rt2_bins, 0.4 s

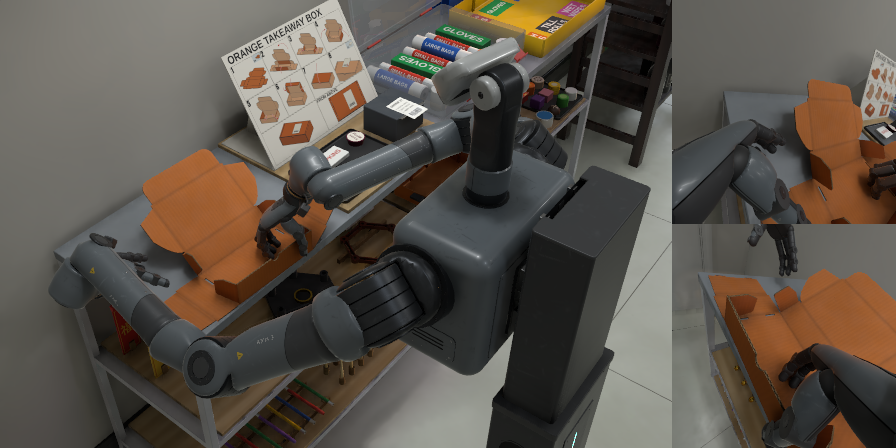R 539 -70 825, -22 -5 -97, 87 44 -22, 57, tips 18 8 123, 27 81 124, 6 82 123, -15 76 121. L 669 189 881, -35 -74 -57, -93 24 26, 96, tips 17 11 122, 29 -105 124, 6 -106 125, -18 -103 121. Base. Camera -380 865 2002, 49 -59 -65, -78 -62 -2

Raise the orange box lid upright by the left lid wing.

0 128 128 128 128 128 128 102 128 128 128 128 128 128 128 128 128 128 128 128 151 120 132 88 148 157 0 128 128 128 128 128 128 128 128 128 129 127 128 128 128 128
